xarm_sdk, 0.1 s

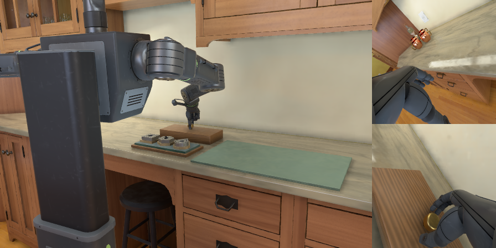R 672 2 62, 0 0 -100, 94 34 0, 46, tips 13 10 105, 20 68 105, 5 68 105, -8 34 56, -18 33 50. L 269 541 200, 0 0 -100, -71 -70 0, 81, tips 13 10 103, 18 -89 104, 3 -90 105, -11 -90 102, -24 -88 86. Base. Camera -660 -617 403, 88 42 -22, 43 -90 -3
right.set_servo_cartesian([672.0, 2.0, 61.7, -179.8, 0.1, 110.0])
right.set_gripper_position(481)
right.move_thumb(12.9, 10.0, 104.9)
right.move_index(19.9, 68.2, 105.4)
right.move_middle(5.3, 68.3, 105.2)
right.move_ring(-8.1, 34.1, 55.7)
right.move_little(-18.0, 32.5, 50.4)
left.set_servo_cartesian([268.9, 541.2, 200.4, 180.0, -0.3, -45.3])
left.set_gripper_position(850)
left.move_thumb(12.7, 10.4, 103.3)
left.move_index(17.7, -89.0, 104.3)
left.move_middle(3.3, -89.5, 105.3)
left.move_ring(-10.5, -90.1, 102.1)
left.move_little(-23.6, -87.9, 85.7)
base.move(0.0, 0.0, 0.0)

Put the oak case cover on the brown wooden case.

right.set_servo_cartesian([671.7, 1.6, 54.9, -179.8, 0.1, 109.9])
right.set_gripper_position(382)
right.move_thumb(12.8, 14.8, 104.9)
right.move_index(19.9, 63.7, 105.4)
right.move_middle(5.3, 63.8, 105.2)
right.move_little(-17.8, 32.5, 50.5)
left.set_servo_cartesian([268.7, 541.1, 200.5, 180.0, -0.2, -45.3])
base.move(-0.1, 0.0, 0.0)
